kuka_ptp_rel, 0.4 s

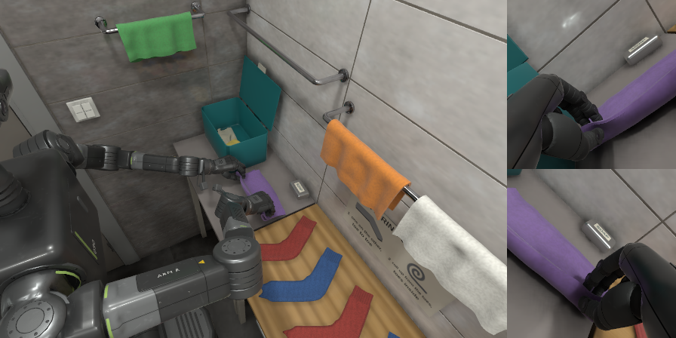R joints 83 5 -119 80 -154 53 -79, 549 64 879, 22 5 -97, 95 22 23, 3, tips 17 40 123, 22 58 125, 4 58 125, -12 52 122, -28 54 109. L joints 17 42 -36 100 -5 -34 54, 547 248 878, 49 -5 -87, -86 9 -50, 2, tips 16 -40 123, 22 -58 126, 4 -56 125, -13 -52 122, -28 -53 109. Torso joints 371. Base. Camera 250 -476 1755, 30 61 -73, 90 -44 0

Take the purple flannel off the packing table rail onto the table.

R: PTP_REL {A1 -0.85, A2 0.32, A3 -0.28, A4 2.18, A5 -1.86, A6 1.88, A7 1.76}
R: GRIP(0.2)
L: PTP_REL {A1 -2.96, A2 0.04, A3 1.26, A4 1.45, A5 -2.13, A6 0.29, A7 0.94}
L: GRIP(0.4)
